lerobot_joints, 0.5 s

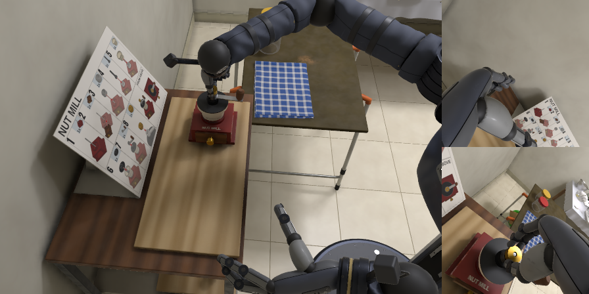R joints 99 49 -101 82 66 -108 124, 578 -419 187, 1 0 -100, -9 -100 0, 20, tips 15 30 124, 25 62 125, 6 66 126, -10 43 56, -22 41 51. L joints 34 20 -15 137 23 -84 119, 535 100 362, 54 -84 -9, -79 -54 29, 96, tips 15 12 123, 21 -106 124, 4 -106 125, -13 -107 122, -28 -104 102. Torso joints 711. Base. Camera 598 330 900, -4 -60 -80, -100 7 -1
{"right_j1.pos": 98.7, "right_j2.pos": 49.2, "right_j3.pos": -101.3, "right_j4.pos": 82.3, "right_j5.pos": 65.9, "right_j6.pos": -107.7, "right_j7.pos": 123.5, "right_grip.pos": 21, "right_thumb_x.pos": 15.3, "right_thumb_y.pos": 29.6, "right_thumb_z.pos": 124.0, "right_index_x.pos": 24.6, "right_index_y.pos": 62.3, "right_index_z.pos": 124.7, "right_middle_x.pos": 5.6, "right_middle_y.pos": 66.3, "right_middle_z.pos": 125.8, "right_ring_x.pos": -10.3, "right_ring_y.pos": 43.3, "right_ring_z.pos": 55.9, "right_little_x.pos": -21.9, "right_little_y.pos": 41.4, "right_little_z.pos": 50.6, "left_j1.pos": 34.2, "left_j2.pos": 20.1, "left_j3.pos": -14.9, "left_j4.pos": 136.7, "left_j5.pos": 23.1, "left_j6.pos": -83.7, "left_j7.pos": 119.1, "left_grip.pos": 100, "left_thumb_x.pos": 15.0, "left_thumb_y.pos": 12.0, "left_thumb_z.pos": 123.1, "left_index_x.pos": 21.1, "left_index_y.pos": -105.7, "left_index_z.pos": 124.2, "left_middle_x.pos": 4.0, "left_middle_y.pos": -106.2, "left_middle_z.pos": 125.3, "left_ring_x.pos": -12.6, "left_ring_y.pos": -106.9, "left_ring_z.pos": 121.5, "left_little_x.pos": -28.2, "left_little_y.pos": -104.4, "left_little_z.pos": 102.2, "t1.pos": 710.7, "forward.pos": 0.0, "left.pos": 0.0, "turn_left.pos": 0.0}

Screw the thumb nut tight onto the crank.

{"right_j1.pos": 102.5, "right_j2.pos": 45.8, "right_j3.pos": -107.8, "right_j4.pos": 77.6, "right_j5.pos": 73.2, "right_j6.pos": -109.1, "right_j7.pos": 131.7, "right_grip.pos": 0, "right_thumb_x.pos": 18.0, "right_thumb_y.pos": 53.0, "right_thumb_z.pos": 116.4, "right_index_x.pos": 22.0, "right_index_y.pos": 52.3, "right_index_z.pos": 121.9, "right_middle_x.pos": 5.3, "right_middle_y.pos": 50.1, "right_middle_z.pos": 120.0, "right_ring_x.pos": -10.5, "right_ring_y.pos": 43.5, "right_ring_z.pos": 55.8, "right_little_x.pos": -21.4, "right_little_y.pos": 41.4, "right_little_z.pos": 50.5, "left_j1.pos": 34.2, "left_j2.pos": 20.3, "left_j3.pos": -14.4, "left_j4.pos": 137.0, "left_j5.pos": 23.6, "left_j6.pos": -83.9, "left_j7.pos": 119.1, "left_grip.pos": 100, "left_thumb_x.pos": 15.0, "left_thumb_y.pos": 12.0, "left_thumb_z.pos": 123.1, "left_index_x.pos": 21.1, "left_index_y.pos": -105.6, "left_index_z.pos": 124.2, "left_middle_x.pos": 4.0, "left_middle_y.pos": -106.2, "left_middle_z.pos": 125.3, "left_ring_x.pos": -12.6, "left_ring_y.pos": -106.9, "left_ring_z.pos": 121.5, "left_little_x.pos": -28.2, "left_little_y.pos": -104.4, "left_little_z.pos": 102.2, "t1.pos": 709.7, "forward.pos": 0.1, "left.pos": 0.0, "turn_left.pos": -0.1}
